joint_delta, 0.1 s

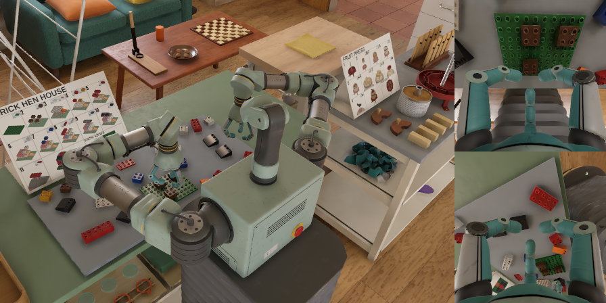R joints 95 64 -86 122 -124 118 72, 402 -316 953, 0 0 -100, -59 81 0, 32, tips 0 -24 133, 21 12 133, -20 12 132. L joints 92 16 -89 113 -124 110 1, 400 9 922, 0 0 -100, 50 -86 0, 32, tips 0 24 132, 20 -12 133, -21 -12 133. Torso joints 318. Base. Camera -452 627 1965, 53 -55 -65, -69 -73 6

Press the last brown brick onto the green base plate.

R500502500500500499499500t500501500i500500500m500500500 L500498500500500500501501t500500500i500500500m500500500 B500500482
